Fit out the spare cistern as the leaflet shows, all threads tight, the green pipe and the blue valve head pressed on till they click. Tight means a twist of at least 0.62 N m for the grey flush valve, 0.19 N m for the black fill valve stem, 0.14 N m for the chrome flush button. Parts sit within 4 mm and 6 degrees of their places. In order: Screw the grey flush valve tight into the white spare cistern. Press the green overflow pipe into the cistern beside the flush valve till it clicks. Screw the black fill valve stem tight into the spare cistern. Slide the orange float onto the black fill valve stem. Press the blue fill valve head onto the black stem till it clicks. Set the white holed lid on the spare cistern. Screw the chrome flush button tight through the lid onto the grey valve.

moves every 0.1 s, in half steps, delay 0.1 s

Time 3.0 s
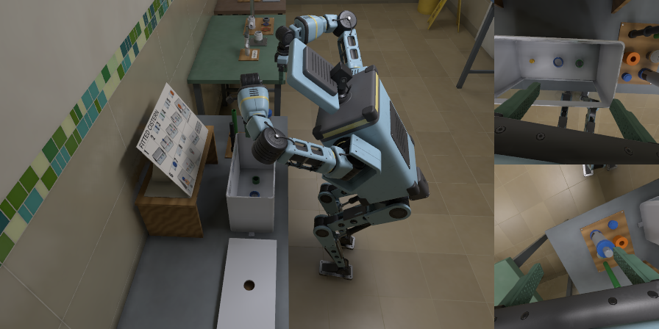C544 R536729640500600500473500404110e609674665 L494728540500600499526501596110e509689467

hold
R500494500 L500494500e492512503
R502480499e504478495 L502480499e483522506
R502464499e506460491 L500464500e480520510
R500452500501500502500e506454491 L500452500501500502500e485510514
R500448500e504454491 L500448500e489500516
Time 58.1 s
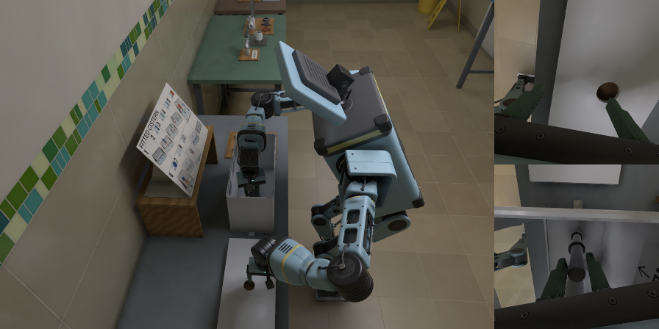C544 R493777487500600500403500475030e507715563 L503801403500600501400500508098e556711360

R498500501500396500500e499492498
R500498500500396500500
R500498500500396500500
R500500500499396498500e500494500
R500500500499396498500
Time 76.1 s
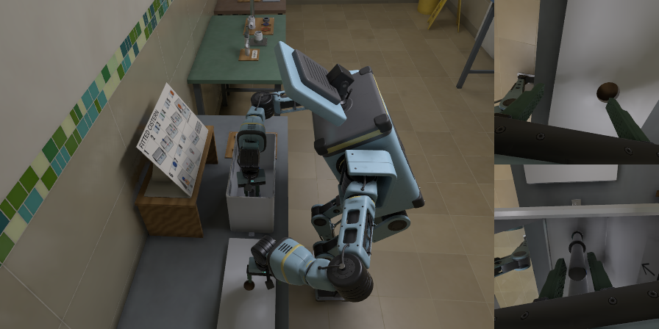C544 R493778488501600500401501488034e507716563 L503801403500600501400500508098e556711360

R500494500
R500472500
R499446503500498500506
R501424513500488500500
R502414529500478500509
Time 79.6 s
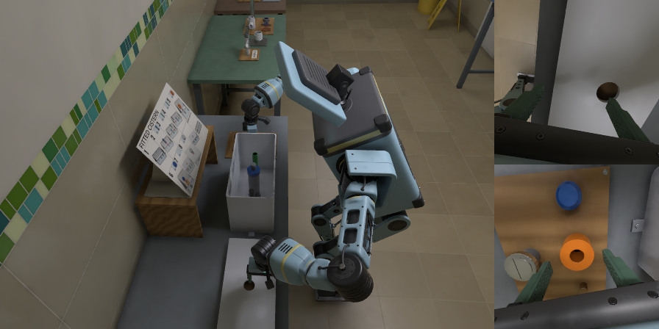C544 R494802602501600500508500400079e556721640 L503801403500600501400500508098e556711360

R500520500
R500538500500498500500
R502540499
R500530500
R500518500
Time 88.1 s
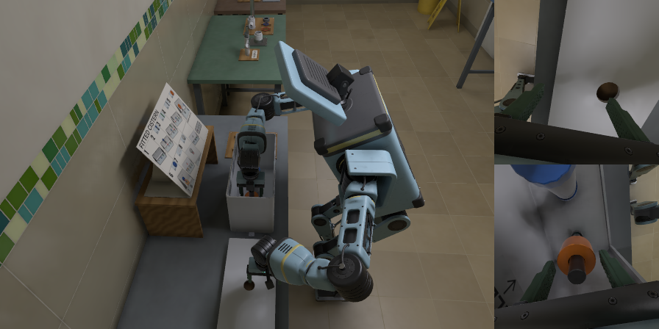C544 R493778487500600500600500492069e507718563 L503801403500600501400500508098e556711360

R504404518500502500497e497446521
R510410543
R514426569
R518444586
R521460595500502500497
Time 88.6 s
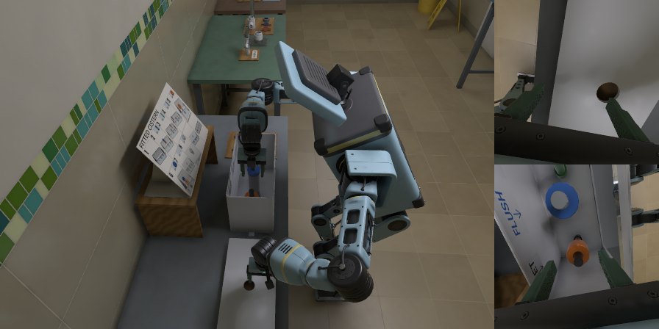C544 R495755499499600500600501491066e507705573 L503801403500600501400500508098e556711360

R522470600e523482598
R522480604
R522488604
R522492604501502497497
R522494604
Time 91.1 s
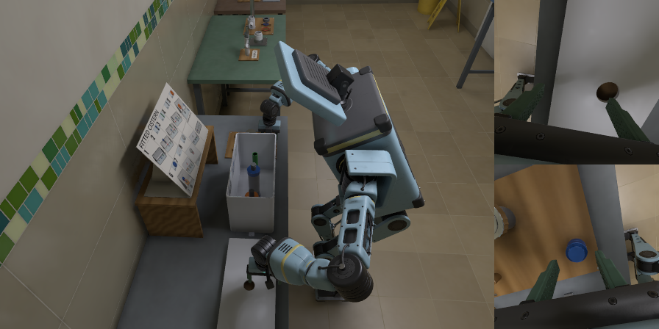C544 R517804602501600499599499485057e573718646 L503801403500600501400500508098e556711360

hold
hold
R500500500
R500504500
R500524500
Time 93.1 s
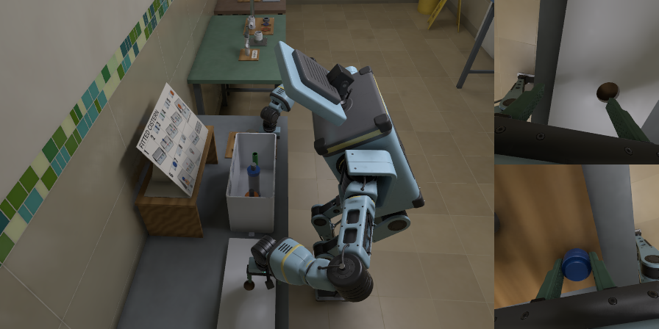C544 R517812601500600499599500486039e570722645 L503801403500600501400500508098e556711360

R500446500
R502448499
R500470500
R500490500
hold
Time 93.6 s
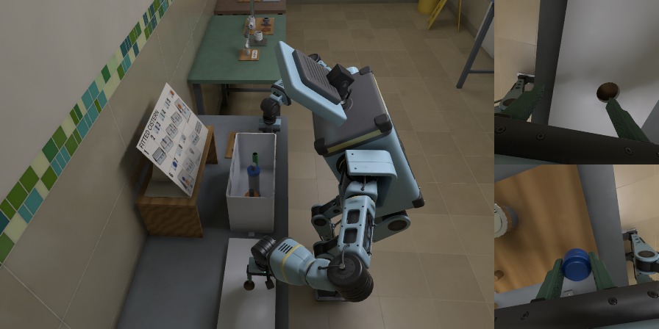C544 R517801601500600499599500486039e574717646 L503801403500600501400500508098e556711360

hold
R499472498500494500500
R499442498500488500500
R500418493500484500500
R499404487500482500500
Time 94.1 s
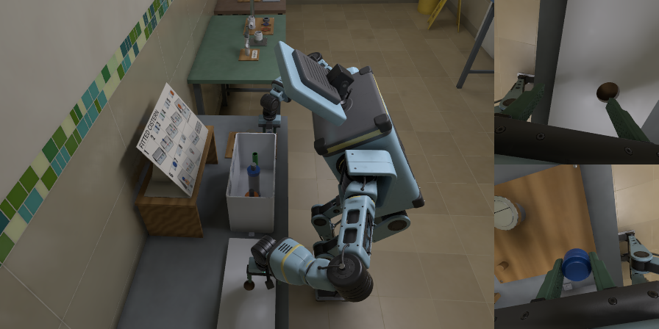C544 R517792601500600499600500492039e575716647 L503801403500600501400500508098e556711360

R495398477500482500500
R494400468500482500500e479474497
R492404456502482499500e460476492
R489410444500482500500
R486422431499482498500
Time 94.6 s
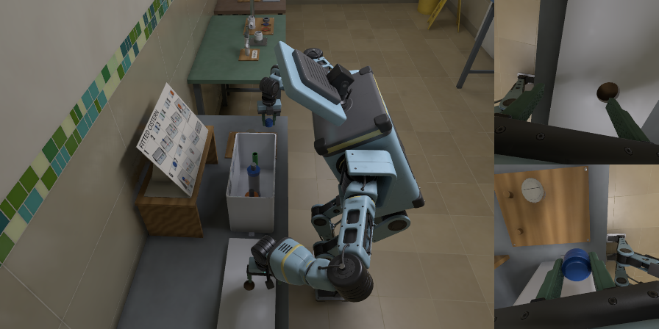C544 R515765592500600500600500510039e572709647 L503801403500600501400500508098e556711360

R483432419499482498500
R479444409500482500500
R479454405500482500500
R478468400500482500500e402480441
R479476398500482500500e406476431
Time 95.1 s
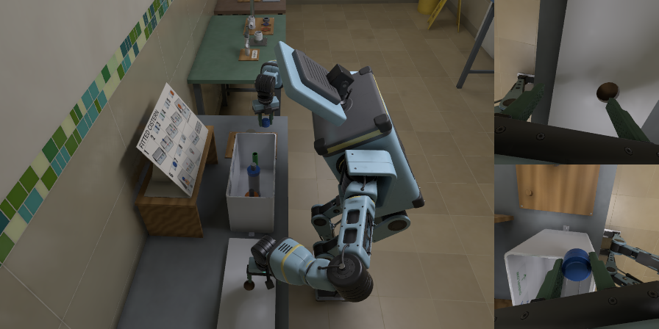C544 R510748568500600500596500527039e548705638 L503801403500600501400500508098e556711360

R478484396500482500500e410482424
R477492394498482501500e418492421
R479498393498482501500e424494411
R477498394498482501500e432492406
R476502393500482500500e440494407
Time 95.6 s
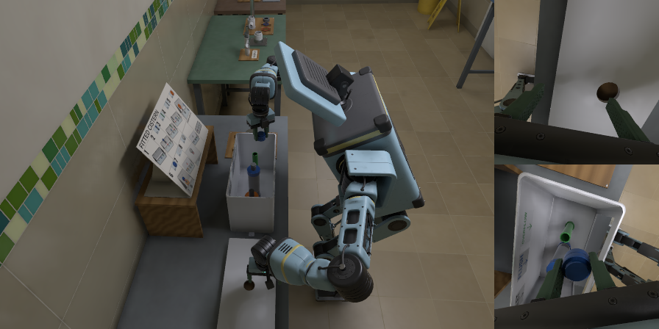C544 R504745539500600500590500543039e524701616 L503800403500600501400500508098e556711360

R476506393500482500500
R479506393498482501500
R480508395498482501500
R478514396498482501500
R476520397498482501500e479502402
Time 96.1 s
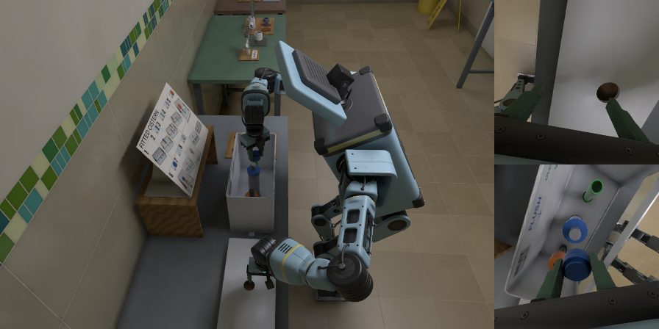C544 R498747510500600500581500558039e510701588 L503801403500600500400500508098e556711360

R478530403500482500500
R481538416498484501500
R486542443498484501500
R492540472498486501500
R496526490498492501500
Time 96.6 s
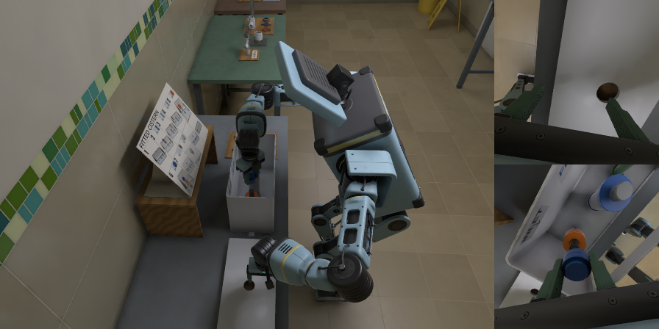C544 R493757488500600500571500571039e507705565 L503801403500600501400500508098e556711360

hold
hold
hold
R500518500
R500536500
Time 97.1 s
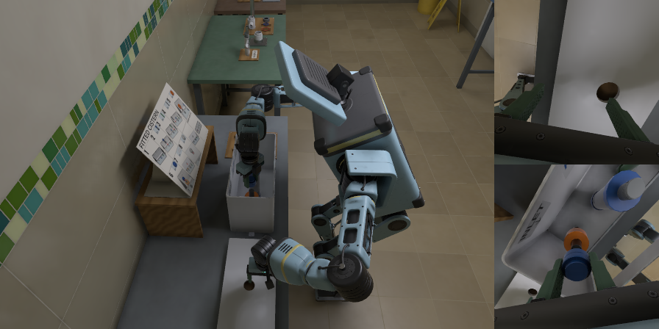C544 R493759487500600499569501572039e507707564 L503801403500600501400500508098e556711360

R499542498
R500540500
R500530500
R500518500
R500514500
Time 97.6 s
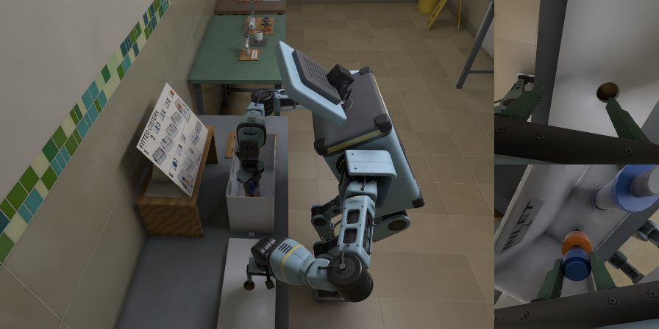C544 R492769487500600499569500572039e507712564 L503801403500600501400500508098e556711360

R500514500e500500500
hold
hold
hold
R500510500
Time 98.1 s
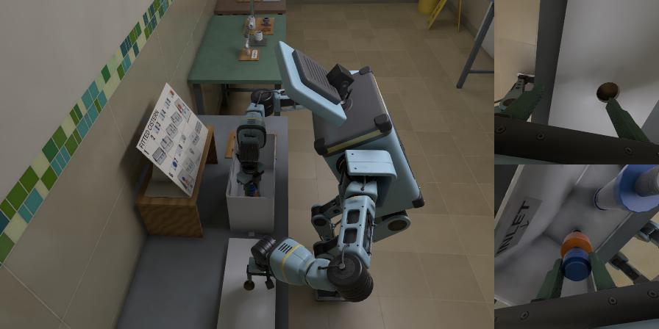C544 R493771487500600500569500572039e507713564 L503801403500600501400500508098e556711360

R500522500
R500528500
R500534500
R501536502
R498534501502498499500
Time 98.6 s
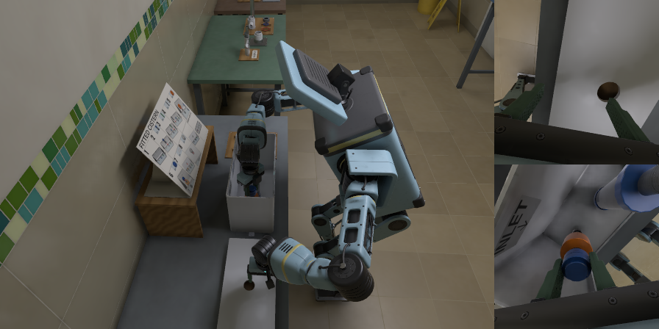C544 R493773487499600499569501572039e507714564 L503800403500600501400500508098e556711360

hold
hold
R498514501
R498500501
R500496500
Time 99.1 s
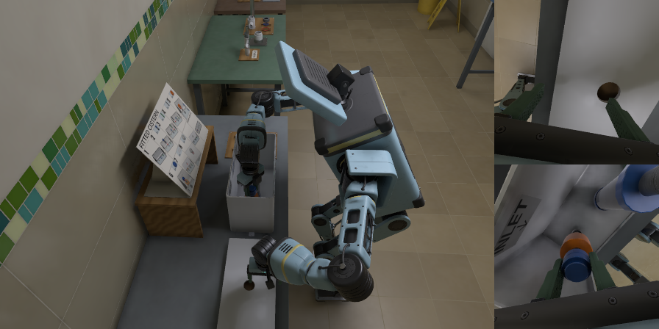C544 R493773487500600500569500572039e507714563 L503801403500600501400500508098e556711360

hold
hold
hold
R500496500500500500513 L501524497
L501548494499500498500
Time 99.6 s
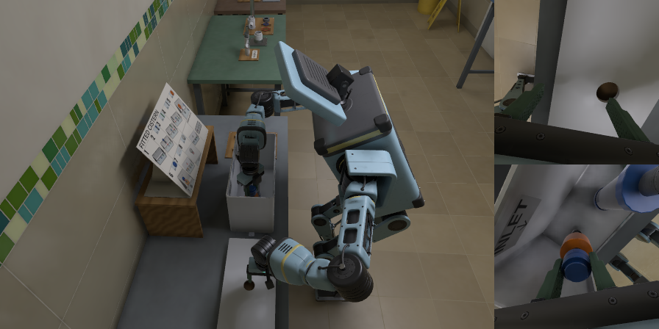C544 R493773487500600500569500572039e507714564 L503801403500600501400500508098e556711360

L502550496
R500496500 L500542500500500500460
R500474500 L500524500500500500460
R500446504500500500504 L500508500500500500460
R501430528500498500500e499458529 L502500499500500500460
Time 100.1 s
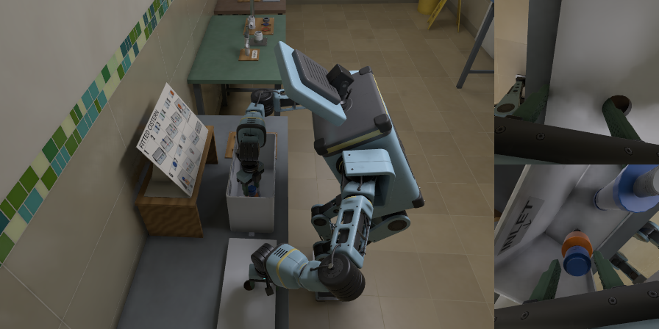C544 R492768487500600500569501572056e507713564 L503811402501600500400501508078e551714361

R500426554500496500503 L502500499500500500490
R500442580502496499500 L500500500500500500490
R499460597502496499504 L500500500500500500490
R500476606500496500500
R499482609500496500503e526488604 L500498500
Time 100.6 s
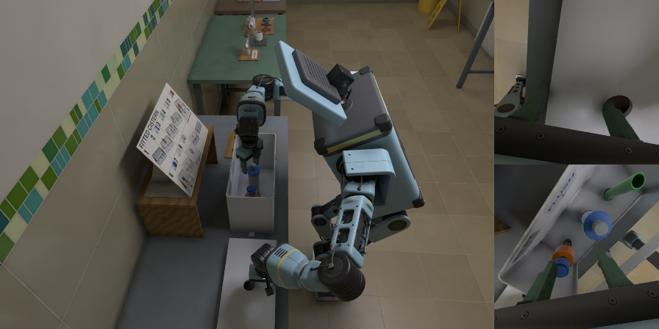C544 R492753507499600500567500575063e508704579 L503811402501600500400501508078e551713361

R499488609502496499500 L500490500
R499490609502496499504 L500476500
R502492609499496498500 L497458499499500503500
R501494612500496500503 L497446499
R499498613502496499500e557500585 L498436501
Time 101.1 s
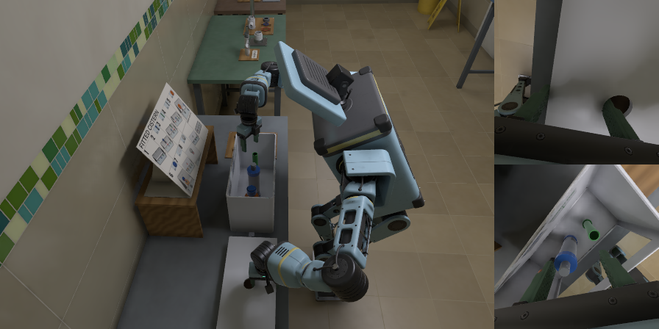C544 R492749537500600499564501577073e518703607 L503806402502600500400502508078e553713361

R498498612502494499504e560500578 L498440501
R499500609e564502573 L497464499e514492496
R500502610500496500500e570504567
R499506609500496500500
R499512609502496499500 L500498500499500503500
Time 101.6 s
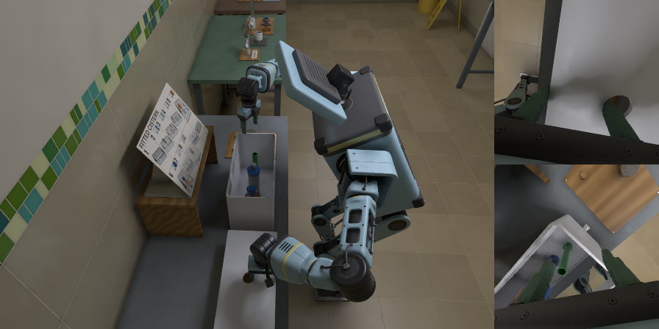C544 R492749568500600500560500580077e536704628 L503796402502600500400502509078e558710359

R501516608502496499500
R501520608500496500500 L500496500500500504500
R500532606500496500500
R498538603501496502500
R498548600501496502500
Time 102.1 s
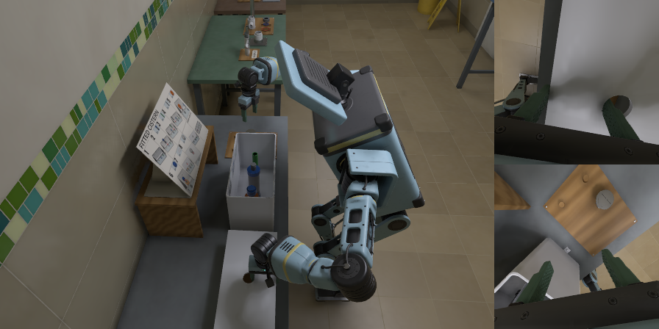C544 R492756597501600500557500582077e554708640 L503796402501600500400501509078e558710359

R498558593500496500500
R498570581500496500500e531508512
R500582573501496502500
R499588559501496502500
R499596548500496500500
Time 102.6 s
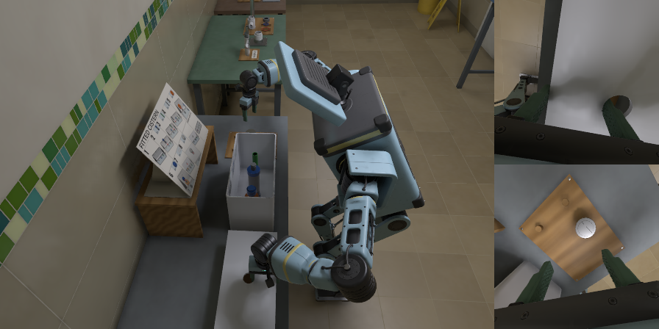C544 R492775620500600500553500585077e565711645 L503796402501600500400501509078e558710359

R499600533500496500500
R499594522501496502500
R499576510501496502500
R499556506500496500500
R499530503
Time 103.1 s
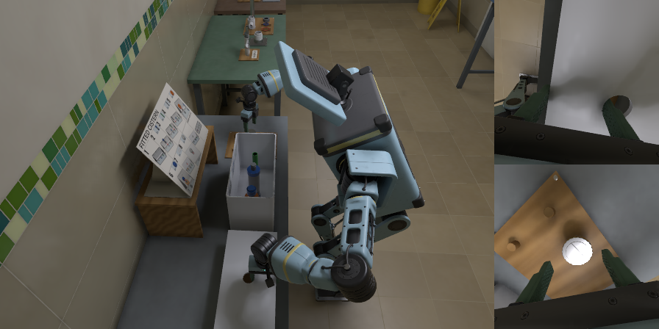C544 R492799627500600500550500587077e564718644 L503796402501600500400501509078e558710359

hold
hold
hold
L498470501
L497440499
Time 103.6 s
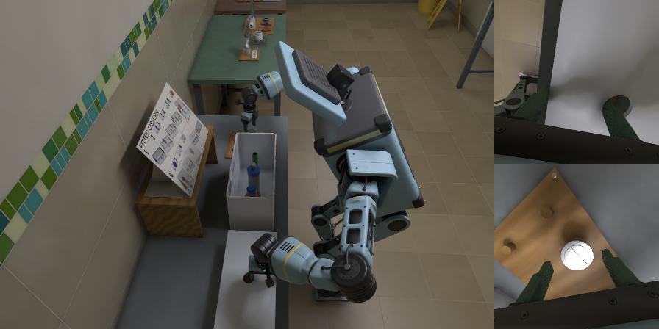C544 R492801627500600500549500587077e563720643 L503796402501600500400501509078e558710359

L497412499
L500400500499498503500
L499392503
L499392510
L498392527
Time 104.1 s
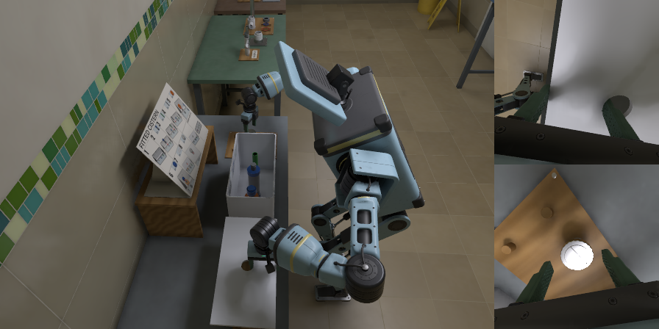C544 R492801627500600500549500587077e563720643 L503771403500600500400500508078e564708358

L501402547
L502418567
Re500502500 L504438587e436466518
Re498494501 L505460600e422460527
L505478607e417460537
